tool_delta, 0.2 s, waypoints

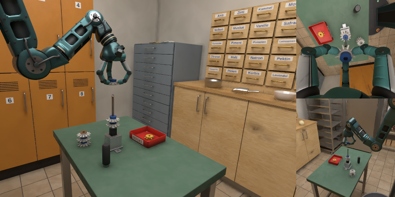R -136 114 710, 0 100 0, -100 0 7, 37, tips 0 -27 137, 23 13 137, -23 13 137. Base. Camera 391, 1 23 97, 100 -4 0

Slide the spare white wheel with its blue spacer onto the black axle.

R499500534500500500486t500516491i479488486m521488486 B500500501
